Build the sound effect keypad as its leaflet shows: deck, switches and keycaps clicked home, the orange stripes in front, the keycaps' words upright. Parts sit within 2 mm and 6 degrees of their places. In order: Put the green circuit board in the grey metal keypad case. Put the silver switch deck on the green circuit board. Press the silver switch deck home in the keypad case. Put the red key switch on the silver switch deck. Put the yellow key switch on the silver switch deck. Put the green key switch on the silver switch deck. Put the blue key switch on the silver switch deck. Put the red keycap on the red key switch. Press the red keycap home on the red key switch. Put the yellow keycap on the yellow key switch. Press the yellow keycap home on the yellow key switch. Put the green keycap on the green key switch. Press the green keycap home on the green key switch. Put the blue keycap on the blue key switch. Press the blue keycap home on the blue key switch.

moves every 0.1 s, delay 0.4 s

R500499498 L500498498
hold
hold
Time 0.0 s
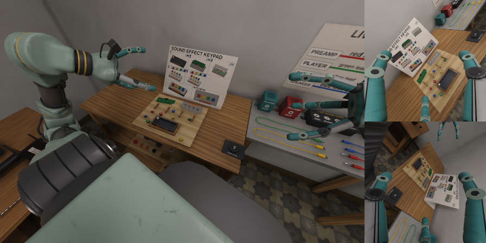C550 R573557310426549546528461588142t500418647i571541647m429541647e631570228 L463560351567552553558507419142t500582647i571459647m429459647e394592314

L500499499
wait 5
R502499498 Lt500499500i499501500m501501500
R509499496500502500500 L501499499t500491500i492505500m508505500
R519499493500505500500 L502500499t500488500i490506500m510506500
R528498489500508500500 Lt500489500i490505500m510505500
R533498487501509500500 Lt500492500i491505500m510505500
R532498486501509500500 Lt500494500i490505500m510505500
R527499488500507500500 Lt500495500i490506500m509506500
R517499492500505500500 Lt500495500i491506500m509506500
Lt500493500i490506500m510506500
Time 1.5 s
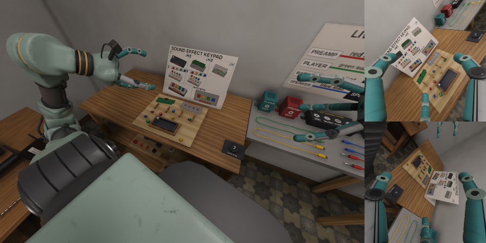C550 R579557308429550550533461586142t500418647i571541647m429541647e633570223 L464560351567552553558507419124t500570647i561465647m439465647e394593313

Lt500492500i490506500m510506500
Lt500491499i490506497m510506497
Lt500492500i490506493m510506493
R500499498 Lt500492500i490506489m510506489
Lt500491499i489506489m511506489
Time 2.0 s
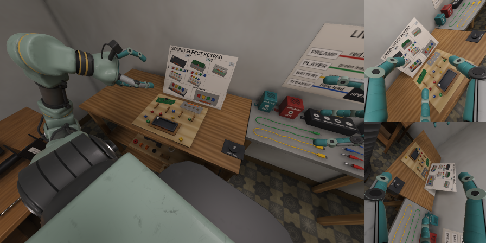C550 R590557304434549557541461582142t500418647i571541647m429541647e635570215 L464560352567552553558507419096t500561647i547473647m454473647e394593314

R500499497 L500497498t500488493i490505492m510505492
R500498497 L499497497t500488490i491505497m509505497
Lt500488488
Lt500489492i495503500m505503500
Lt500492496i495503500m505503500
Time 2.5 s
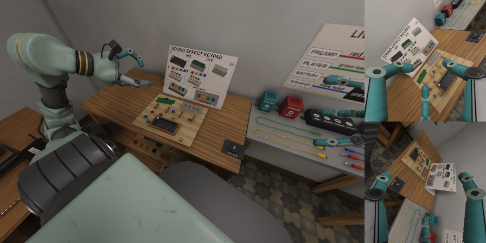C550 R590557304434549557541461582142t500418647i571541647m429541647e635570215 L464560352567552553558507419060t500547646i529483636m471483636e394593314

Lt500494499
Lt500495500
Lt500495500 B500502500
Lt500497500i498501499m502501499 B500511503
Lt500494497i493504495m507504495 B499526506
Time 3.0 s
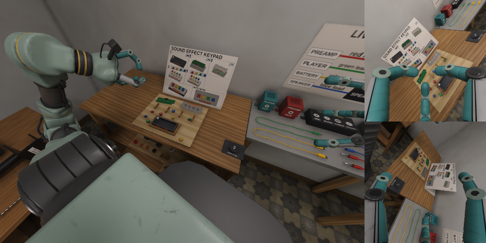C550 R590557304434549557541461582142t500418647i571541647m429541647e635570214 L464560351567551553558507419032t500528633i519489633m481489633e394592314

L496500502t500497500i500500499m500500499 B498540509
Lt500496498i495503497m505503497 B498549511
Lt500500501i503498502m497498502 B498552512
B498548511
B498537508
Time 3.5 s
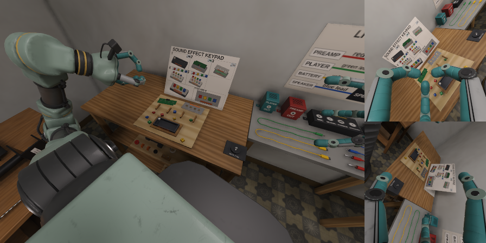C550 R586555305434548557542460582142t500418647i571541647m429541647e628567216 L459556352567552553558508419021t500521632i515491632m485491632e388590316

B499521505
hold
hold
hold
hold
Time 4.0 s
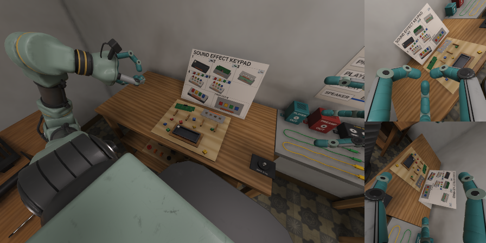C550 R585553305434550556541461582142t500418647i571541647m429541647e632565214 L459556352568551553558506419021t500519632i516491632m484491632e391588313

hold
hold
hold
hold
hold
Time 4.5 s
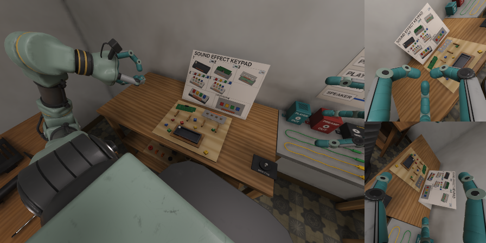C550 R590556305434549557541461582142t500418647i571541647m429541647e634568216 L463558352567552553558508419021t500519632i516490632m484490632e393591315

L504503502499500502500
L508509507497500503500
R499499499 L517519516493499507500
L525527524491499509500
L532534529489499512500
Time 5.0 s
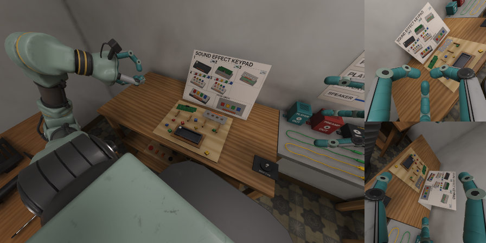C550 R587553304434549557541461582142t500418647i571541647m429541647e632566214 L461555351567552553558507419021t500519632i516490632m484490632e391588314

L533537529488499513500
L527533524490499512500
L521527519492499509500
L517522515494499507500
L515520514494499506500e507471516
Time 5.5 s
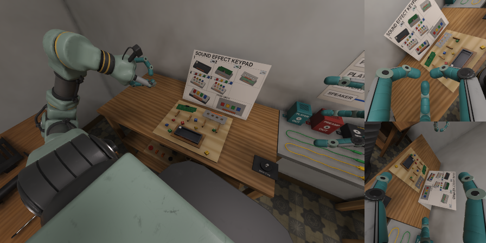C550 R587553304434549557541461582142t500418647i571541647m429541647e632566215 L469565360561564547558505419021t500519632i516490632m484490632e390581318

L514521513494499506500e514483518
L514522514493499507500e520497521
L515523514493499507500e527508523
L516525514493499508500e533516524
L520532518492499510500
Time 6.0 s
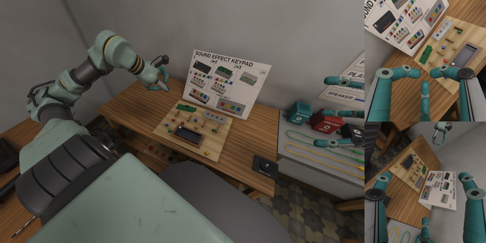C550 R587553304434549557541461582142t500418647i571541647m429541647e632566214 L479579369549578538559503419021t500519632i516490632m484490632e391565326

L524541522490499512500
L528548525488498514500
L528551526488498515500
L528553525488498515500e558509524
L526553525489498515500e558503521
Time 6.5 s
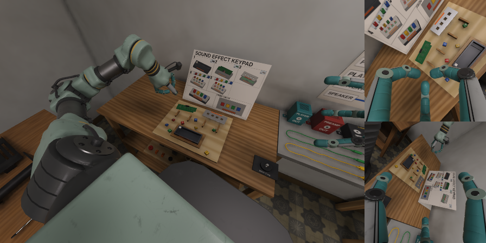C550 R587553304434549557541461582142t500418647i571541647m429541647e632565214 L485591376538588529560500420021t500519632i516490632m484490632e403568336

L525551524489498514500e559498519
L522546522490498513500e560496516
L517535516493498510500e550495512
L511522511496498507500
L505510505498499504500
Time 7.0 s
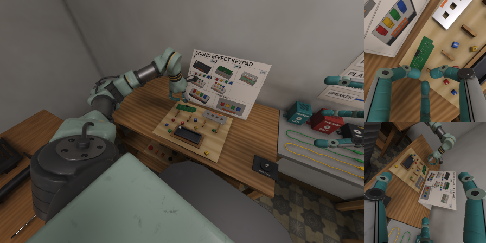C550 R587553304434549557541461582142t500418647i571541647m429541647e632565214 L497615388517598511563498422021t500519632i516490632m484490632e427573347

L501503501
hold
hold
hold
hold
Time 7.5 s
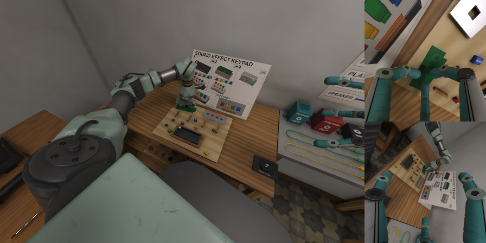C550 R586553304434549557541461582142t500418647i571541647m429541647e631565214 L504630395502600500565499424021t500519632i516490632m484490632e446572352

hold
hold
L499499500
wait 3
L499502501501499500500
L499506503501498501500
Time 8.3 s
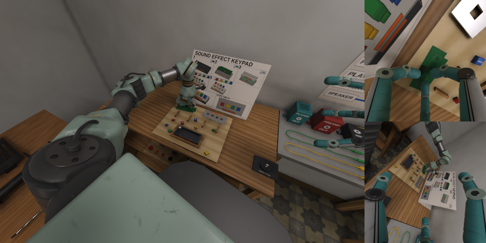C550 R586553304434549557541461582142t500418647i571541647m429541647e632565214 L503631395501600500565499424021t500519632i516490632m484490632e447572352

L499509503501498501500
L499510501
L499508500
L499506499t500496500i497502500m503502500
Lt500495500i496502500m504502500
Lt500495500i496502500m504502500
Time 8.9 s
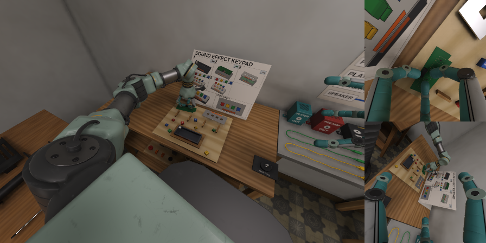C550 R586553304434549557541461582142t500418647i571541647m429541647e632565214 L503633396500600501566500425021t500519632i516490632m484490632e448573352

Lt500496500i496502500m504502500
Lt500501500i501500500m504503500
Lt500500499i498502498m502501499
Lt500498498i495504496m504502497
Lt500497498m504502496
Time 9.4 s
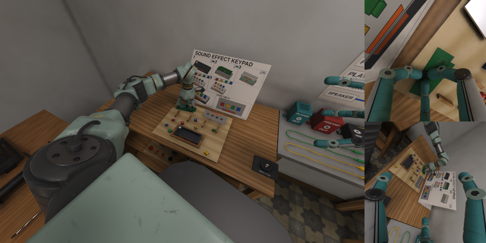C550 R586553304434549557541461582142t500418647i571541647m429541647e632565214 L503636397500600501567501425014t500514632i513492633m487492632e448574351

Lt500496498i494503497
L500496499
L500492499
L499487499
L499485498500499500500i494504496m503499499
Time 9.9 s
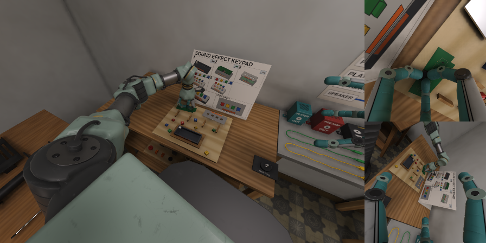C550 R586553304434549557541461582142t500418647i571541647m429541647e632565214 L503636397500600501567501425010t500514632i513493632m490495631e448574351

L499486496500494500500
L499489491500488500500
L499492483499476501500e496498500
L499493475498465501500e492499499
L499493470498456502500e491498499
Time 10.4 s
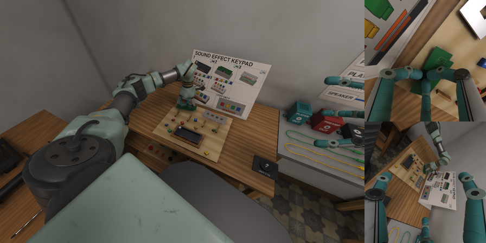C550 R586553304434549557541461582142t500418647i571541647m429541647e632565214 L503632396500600501567501426009t500512631i513492632m490496630e447572352

L498493467499451502500e491500499
L498494465499449503500e492499499
L497494465499449503500e492502498
L498494465500449503500e495501499
L498495466500449504500i494505496m503498499e496504498
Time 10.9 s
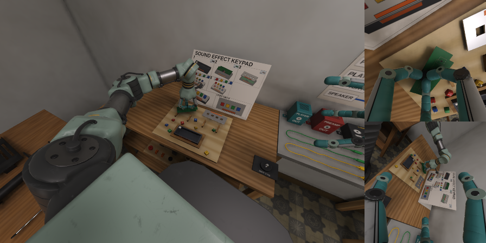C550 R586553304434549557541461582142t500418647i571541647m429541647e632565214 L503629387498600499593501464009t500512631i513492632m490497630e443571352

L498496466501449504500e498502499
L498497466501449504500e499503499
L498497466501449504500e499502499
L498498466501449505500e501501500
L498498466502449505500e502501500
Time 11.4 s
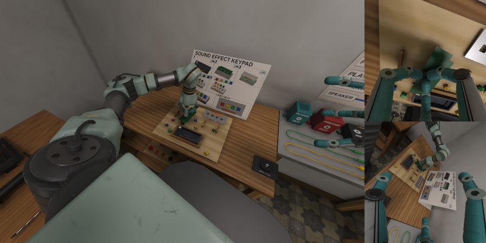C550 R586553304434549557541461582142t500418647i571541647m429541647e632565214 L502627372494600497591506542009t500512631i513492632m490496630e439571351

L499499466502449506500e503503500
L499499465503449506500e503503500
L498500466503450506500e504506499
L498501467504452506500t500499499i494505495m503497499e504506499
L498501470503455506500e505506499
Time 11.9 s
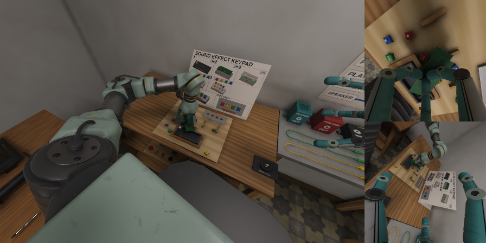C550 R586553304434549557541461582142t500418647i571541647m429541647e632566214 L501626357491599494533509594009t500512631i513492632m490496630e437572350

L499502476503465505500e505501501
L499502484502476503500
L499501492501488501500
L499500496
hold
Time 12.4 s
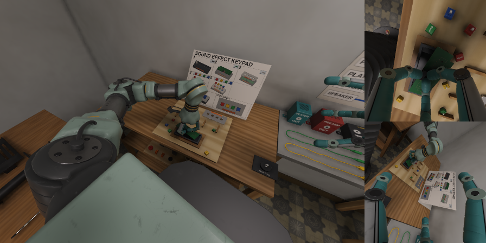C550 R586553304434549557541461582142t500418647i571541647m429541647e632566214 L501627342487599491460503591009t500512631i513493632m490496630e438574350

hold
L501499500499499500500
L502498500
L503498500499499500500
L503497500499499500500
L502498500
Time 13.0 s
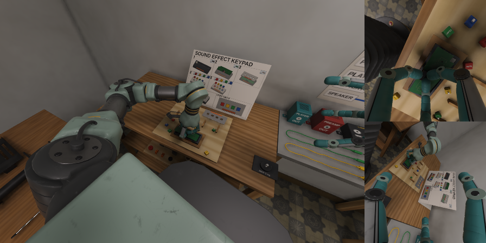C550 R586553304434549557541461582142t500418647i571541647m429541647e632565214 L501628339486599490446501584009t500512631i513493632m490496630e439575350

hold
L500502500i493504495m503497500
L500504499
L499506499
L500505499
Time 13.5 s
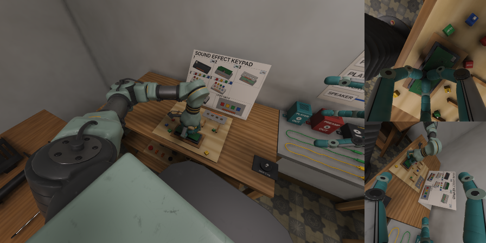C550 R586553304434549557541461582142t500418647i571541647m429541647e632565214 L502627340486598488445503583009t500512631i513493632m490496630e440575350

L500503499
L501501498
L500500499499500499500
L500501499498500497500
L499501500498500496500
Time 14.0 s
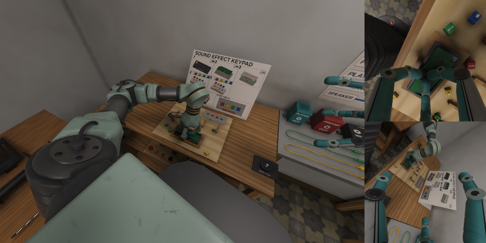C550 R586553304434549557541461582142t500418647i571541647m429541647e632565214 L502629340486598488445503583009t500512631i513493632m490496631e440576350

L498502500498500495500
L498501500498500496500t500498499i494503497m503500498
L498501500498500497500
L500500501499500498500
hold
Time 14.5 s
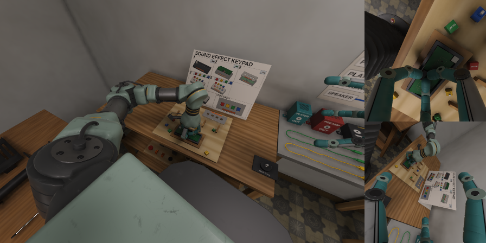C550 R586553304434549557541461582142t500418647i571541647m429541647e632565214 L502631340489598486445506583009t500513631i513493632m490496631e439577349

L500500499504500497500
L499501498507500496500i495503497m502500499
L499501498507500496500t500499500i498501499m501500500
Lt500501500i501500500m499499500
Lt500502500i502499500m498499500
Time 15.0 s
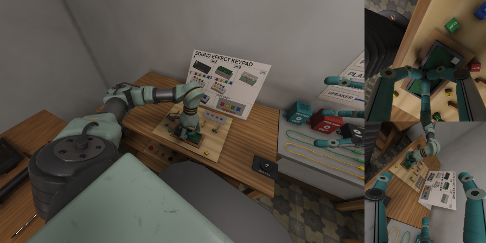C550 R586553304434549557541461582142t500418647i571541647m429541647e632565214 L502631340494598484445510583009t500512631i513493632m490496631e436579348

Lt500504500i503498500m497498500
Lt500505500i504497500m496497500
Lt500505500m495496501
Li503498500m495496501
Lt500502501
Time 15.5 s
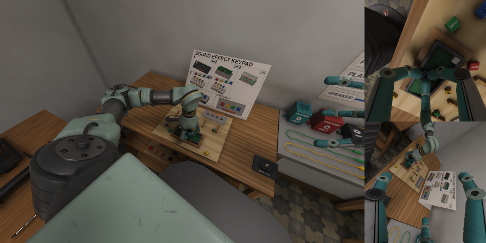C550 R587553304434549557541460582142t500418647i571541647m429541647e632565214 L502632340498600491446506584011t500513632i514493632m490495631e434579347

Lm498499501
L499498499m499499501
L499494499
L499488499501500500500t500504500i504498500m496497500
L499479499505500499500t500508500i506497500m493496500
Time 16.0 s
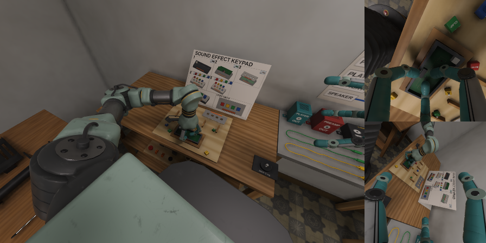C550 R586553304434549557541461582142t500418647i571541647m429541647e632565214 L502632340498600491446506584024t500520632i518490632m483491632e434579347

L499474498509500497500
L499479498508500497500
hold
hold
L500499500
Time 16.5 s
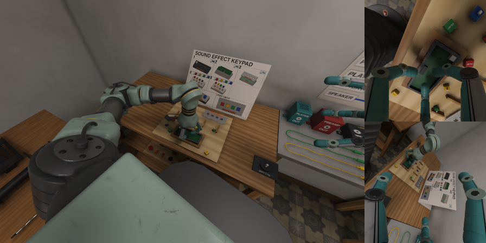C550 R586553304434549557541461582142t500418647i571541647m429541647e632565214 L502627340498600494446504584035t500525633i522487632m478487633e434577348

hold
hold
hold
Lt500502502i502499502m498499502
Lt500513510i512493510m488493510
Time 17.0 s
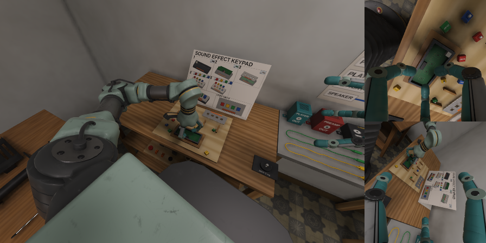C550 R587553304434549557541461582142t500418647i571541647m429541647e632566214 L502624340500600500446500584040t500528633i524486632m476486633e433575349

Lt500532515i528483516m471483515
Lt500545511i537478512m462478512
Lt500538504i533481504m467481504
Lt500522498i520488498m480488498
hold
Lt500503499m497498499
hold
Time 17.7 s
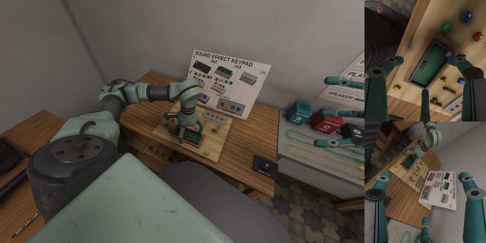C550 R586553304434549557541461582142t500418647i571541647m429541647e632565214 L502624340500600500446501584117t500568649i557467649m442467649e433575349

L501498501501499500500t500488500i493504500m507504500
L503496504501498500500t500487500i490506500m510506500
L508495510500496500500t500489500i490506500m509506500
L515494517500494500500t500493499i491506499m509505499
L520495523500492500500t500495500i490506500m509505500
L523496527500491500500t500495500i490506500m509505500
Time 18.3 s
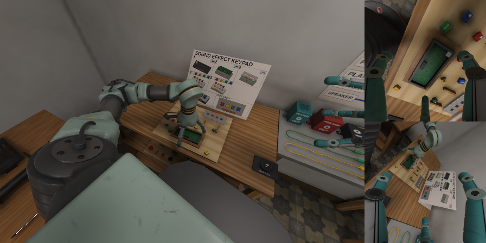C550 R586553304434549557541461582142t500418647i571541647m429541647e632565214 L502624340500600500445500584142t500579647i568460647m431460647e433575349

L524497528500491500500t500495500i489506500m510506500
L525498528501490500500t500493500i490506500m510506500e526492506
L524499528501490500500t500492500i496502500m509505500
L524499529501490500500t500492500i496502500m504502500
L524500529500490500500t500492500i498501500m503502500
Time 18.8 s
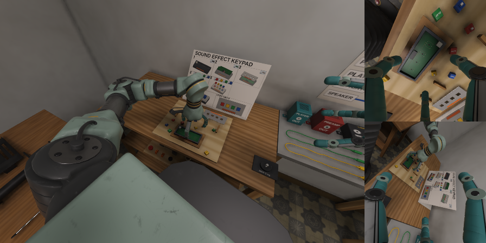C550 R587553304434549557541461582142t500418647i571541647m429541647e632565214 L509622348500600500437500578108t500564647i552470647m447469647e440574350

L525502529500490500500t500500499i494503500m505503500e530492503
L525503528500490500500t500487498i479512495m522513495
L524503528501490500500t500497500i497502500m503502500
L523504527501491500500i506497501m494497501
L522504527501491500500t500503501e533496498
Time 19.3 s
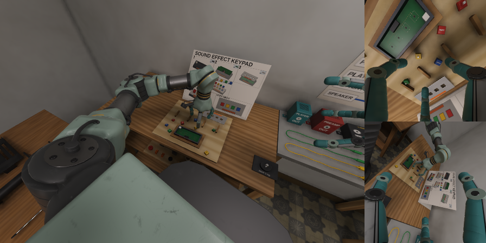C550 R586553304434549557541460582142t500418647i571541647m429541647e631566214 L520622362499600500426500567085t500552647i543475647m457475647e451571352

L519505523501492500500m494496500e530494498
L514505516501494500500
L508503509
hold
hold
